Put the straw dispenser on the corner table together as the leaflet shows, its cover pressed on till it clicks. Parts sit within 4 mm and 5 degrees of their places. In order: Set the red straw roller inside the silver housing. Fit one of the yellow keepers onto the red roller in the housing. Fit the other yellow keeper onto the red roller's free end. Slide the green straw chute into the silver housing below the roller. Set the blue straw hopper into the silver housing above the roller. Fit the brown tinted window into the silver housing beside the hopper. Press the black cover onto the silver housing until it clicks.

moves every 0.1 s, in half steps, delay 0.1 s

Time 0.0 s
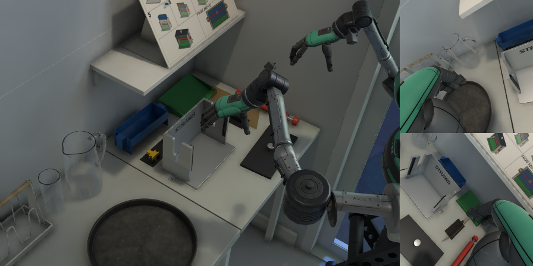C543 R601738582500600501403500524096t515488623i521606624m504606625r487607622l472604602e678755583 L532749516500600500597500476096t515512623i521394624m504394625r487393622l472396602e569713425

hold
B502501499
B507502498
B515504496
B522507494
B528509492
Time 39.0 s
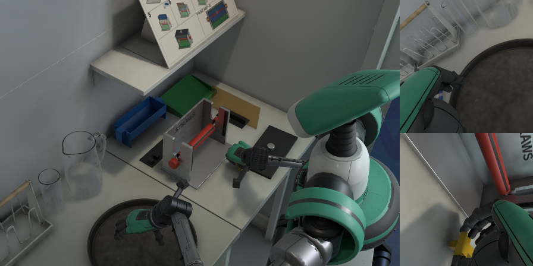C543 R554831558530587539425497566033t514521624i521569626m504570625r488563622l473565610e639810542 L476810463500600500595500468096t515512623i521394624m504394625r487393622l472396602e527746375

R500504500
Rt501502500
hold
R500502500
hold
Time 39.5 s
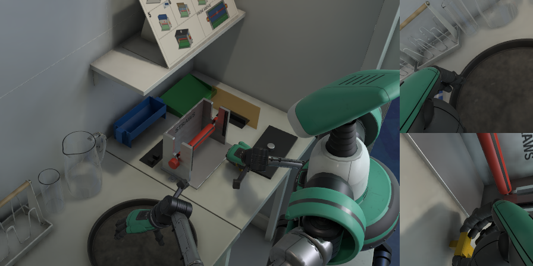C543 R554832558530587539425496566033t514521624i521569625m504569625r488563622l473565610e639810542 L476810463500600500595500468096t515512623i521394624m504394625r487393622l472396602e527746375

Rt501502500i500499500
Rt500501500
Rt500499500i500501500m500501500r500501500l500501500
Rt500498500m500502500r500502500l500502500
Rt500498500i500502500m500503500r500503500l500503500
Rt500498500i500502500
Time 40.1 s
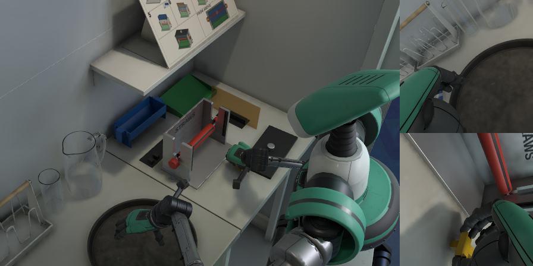C543 R554832558530587539425497566035t514520624i521569626m503570625r488564622l473566610e639810542 L476810463500600500595500468096t515512623i521394624m504394625r487393622l472396602e527746375

Rt501500500i500504500m500502500r500504500l500504500
Rt501501500i500503500r500508500l500508500
hold
hold
Rt500501500
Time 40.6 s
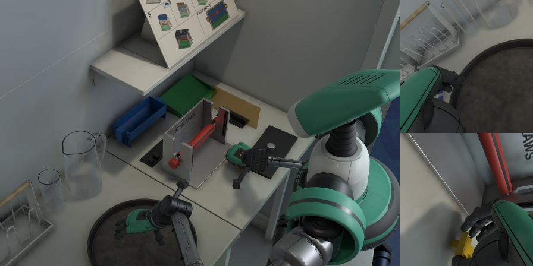C543 R554832558530587539425497566039t515519624i521573626m503573625r488572622l473575610e639810542 L476810463500600500595500468096t515512623i521394624m504394625r487393622l472396602e527746375

Rt500498500i500503500m501503500r500503500l499503500
Rt500495500i500505500m501506500r500506500l499505500
Rm500505500
hold
hold
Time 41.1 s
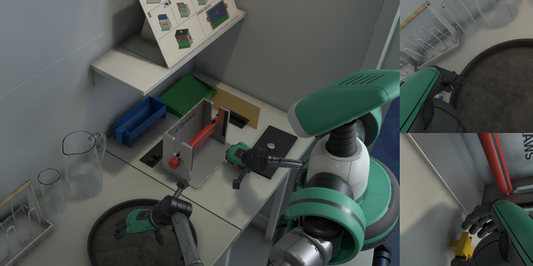C543 R554832558530587539425496566048t514515624i521578626m504579625r488579622l472581610e639810542 L476810463500600500595500468096t515512623i521394624m504394625r487393622l472396602e527746375

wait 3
R500486500
R500470500
R490454501499498502500e481510478
R477444502497492501500e467516459
R449440505494482498500e437518473
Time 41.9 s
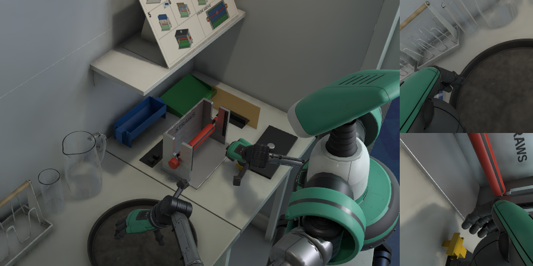C543 R553825558529588539424497565049t514515624i521578626m504579625r488579622l472581610e635812538 L476810463500600500595500468096t515512623i521394624m504394625r487393622l472396602e527746375

R423444507492474497500
R408450509491468496500
R406456508488466497500
R414460508488464497500e415488542
R427466509489464498500e434482553
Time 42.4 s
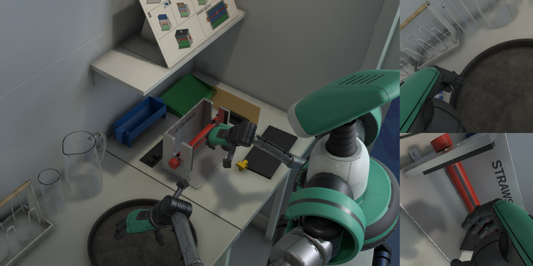C543 R532812560522590537410504543049t514515624i521578626m504579625r488579622l472581610e611813541 L476810463500600500595500468096t515512623i521394624m504394625r487393622l472396602e527746375

R445474511490464501500
R459482511489464502500
R475488510489462502500
R488492511489462502500
R501500513491464503500
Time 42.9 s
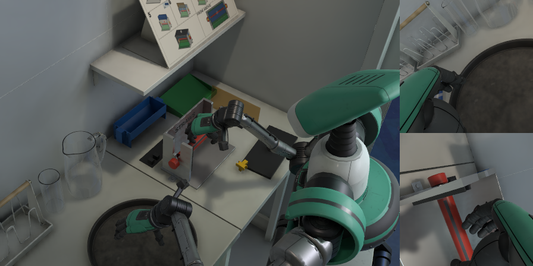C543 R520807562512593535401507514049t514515624i521578626m504579625r488579622l472581610e604810548 L476810463500600500595500468096t515512623i521394624m504394625r487393622l472396602e527746375

R512504515491464503500
R523506513491464503500
R529508510489464502500
R536512507489466502500
R543514504491466503500
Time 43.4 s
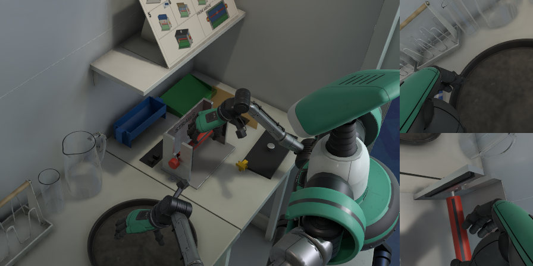C543 R523808565499596528402505480049t514515624i521578626m504579625r488579622l472581610e612810551 L476810463500600500595500468096t515512623i521394624m504394625r487393622l472396602e527746375

R552518501491464503500
R560520496489464502500e561502487
R568524495489466502500e564500480
R575526492489466502500e570498477
R579530490487464501500e570492477
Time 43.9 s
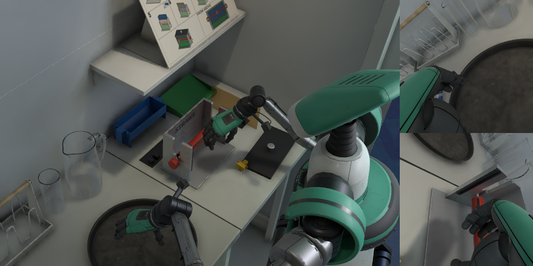C543 R536812564488598517414499450049t514515624i521578626m504579625r488579622l472581610e628811550 L476810463500600500595500468096t515512623i521394624m504394625r487393622l472396602e527746375

R580534488488466500500e567490475
R571534490491470499500e559488476
R558534492491476499500e544490481
R537530495494484498500
R519524496497492498500
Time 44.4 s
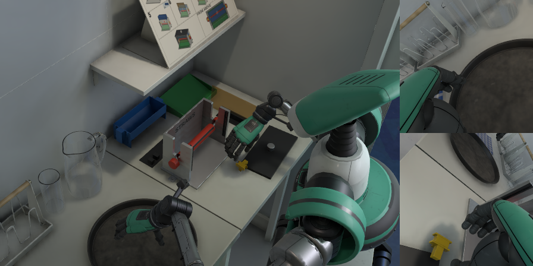C543 R556821561483599504432491427049t514515624i521578626m504579625r488579622l472581610e645808543 L476809463500600500595500468096t515512623i521394624m504394625r487393622l472396602e527746375

R507514497
hold
R500500500
hold
R500500500500498500500
R498510499
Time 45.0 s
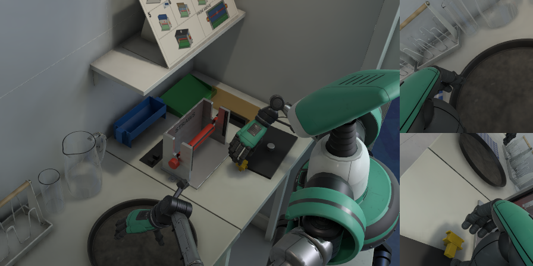C543 R557824560484599502434491425049t514515624i521578626m504579625r488579622l472581610e646807542 L476810463500600500595500468096t515512623i521394624m504394625r487393622l472396602e527746375

R497518498501496498500
R497526498
R498526499
R501522498
R503516499
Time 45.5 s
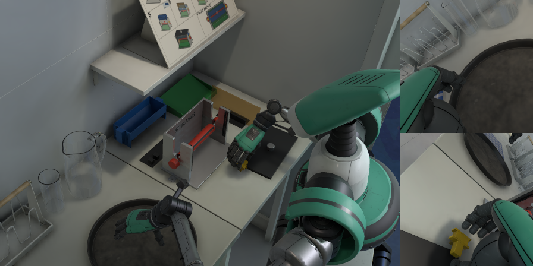C543 R556829560485599503436492424049t514515624i521578626m504579625r488579622l472581610e647807542 L476810463500600500595500468096t515512623i521394624m504394625r487393622l472396602e527746375

R500510500
hold
hold
Rt500504500i500497500m500497500r500497500l500499500
Rt500507500i500491500m500491500r500492500l500493500
Rt500506500i500494500m500490500r500490500l500490500
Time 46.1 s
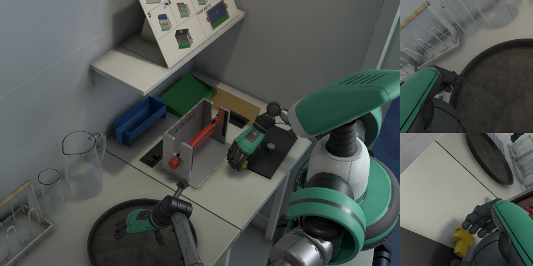C543 R557831560485599503435492424048t515515624i521578626m504578625r488579622l472581610e647807541 L476810463500600500595500468096t515512623i521394624m504394625r487393622l472396602e527746375

Rt500505500i500494500m500495500r500495500l500497500
Rt500504500i500496500m500497500r500496500l500496500
Rt501506499i500496499m500498499r500496500l500495500
Rt502521495i500489497m500494498r500494500l500493500
Rt504534488i499483494m501490496
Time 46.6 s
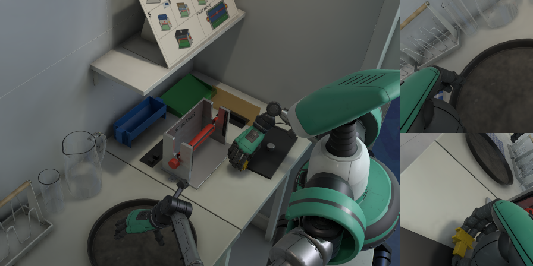C543 R556831560485599503435492424034t515521624i521569625m504569625r488567622l472569610e647807541 L476810463500600500595500468096t515512623i521394624m504394625r487393622l472396602e527746375

Rt503534488i499482495
Rt503532489i499480494m501488496r500498500l500498500
Rt502529490i500480494
Rt502526492i500483495m500488497
Rt501522494i500486497m500491498
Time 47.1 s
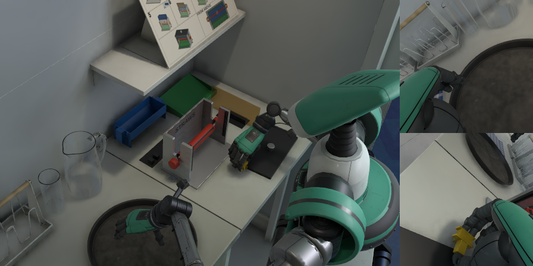C543 R556831560485599503436492424031t515524624i521570625m504570625r488563622l472565610e647807541 L476810463500600500595500468096t515512623i521394624m504394625r487393622l472396602e527746375

R502496501t501517496i499488497m500493498
R502486501t500513497i499490498
R500474500t500511498i499492498m500494498
R496454502t500510498
R492438509e474504526
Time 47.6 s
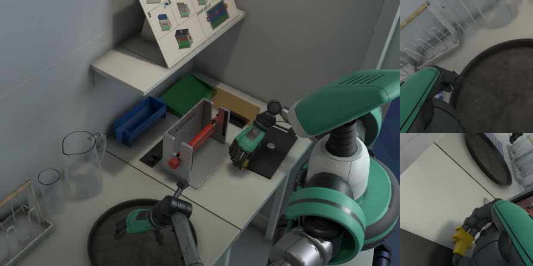C543 R557828560485599503435492424032t515522624i521569626m504569626r488563622l472565610e647807542 L476810463500600500595500468096t515512623i521394624m504394625r487393622l472396602e527746375

R480422523t501514497i500492498m500494498e458502549
R470416535t501516496i500491498e458486585
R464414543500498500500t501517496i500490498m500493498e465466611
R462416547t501518496e462456609
R458416549499496502500i500489497e451452597
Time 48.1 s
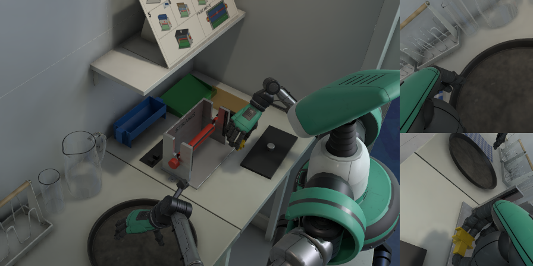C543 R551809567485599503436492424032t515522624i521569625m504569625r488563622l472565610e638804559 L476810463500600500595500468096t515512623i521394624m504394625r487393622l472396602e527746375

R457420551499496502500e455440595
R455426557500494500500t501517496i499490497e454436585
R454436566500494500500t501516496
R454452577501492503500
R459474583500492500500
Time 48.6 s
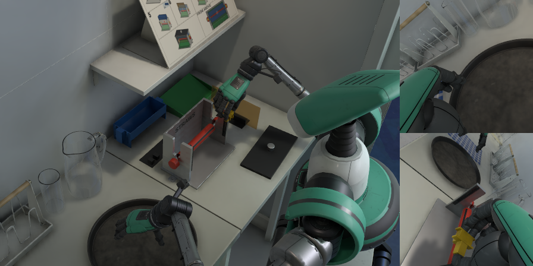C543 R538787583484599502440492421032t515522624i521569625m504569625r488563622l472565610e622787585 L476809463500600500595500468096t515512623i521394624m504394625r487393622l472396602e527746375

R468500575500494500500t501519496i500490498
R476520558500496500500
R488528533
R497522512
R500514500502500501500t501516497
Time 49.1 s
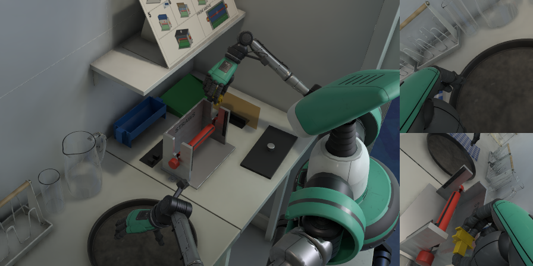C543 R532788598485599500443491418032t515522624i521569626m504569626r488563622l472565610e616782588 L476810463500600500595500468096t515512623i521394624m504394625r487393622l472396602e527746375

R500504500t501514497i500491498
Rt501513497m501494498
Rt500512497i500492498
Ri500493498
R501498498502500501500
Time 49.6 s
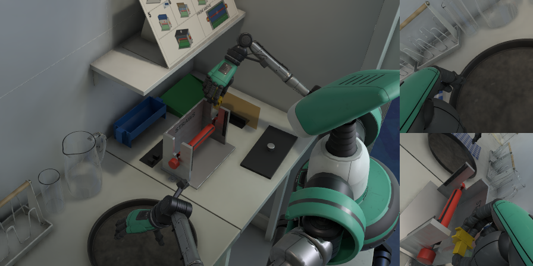C543 R532790598484599501443491418032t515522624i521569625m504569626r488563622l472565610e616783588 L476810463500600500595500468096t515512623i521394624m504394625r487393622l472396602e527746375

R499498497504500501500t501516496i499492498
R499498497504500501500t502519496i499490498m500493498
R499498497504500501500t502521495i499489498
R501498498504498501500i500489497
R501498498507498500500t501519495
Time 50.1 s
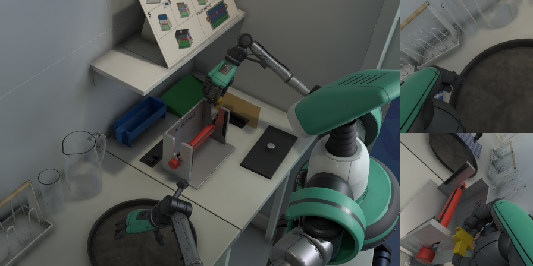C543 R532790597484599504443494418032t515522624i521569626m504569626r488563622l472565610e617783588 L476810463500600500595500468096t515512623i521394624m504394625r487393622l472396602e527746375

R501498498507500500500t501517496i500489497
R501500498504500501500i499490498
R501500498504500501500
R501500498504500501500t501516497
R501502498504500501500
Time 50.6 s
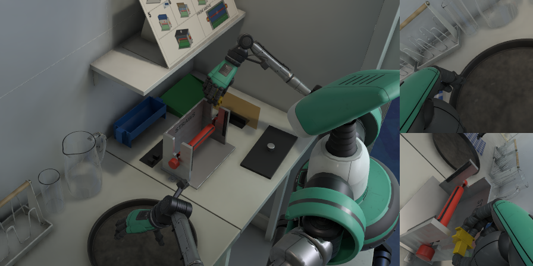C543 R532790597483598509444498417032t515522624i521569626m504569626r488563622l472565610e618782588 L476810463500600500595500468096t515512623i521394624m504394625r487393622l472396602e527746375

R501506498t501515497i500491498
Rt501514497i500492498m500494498
R500502500t501513497i500493498
Rt501512497
Rm500495498
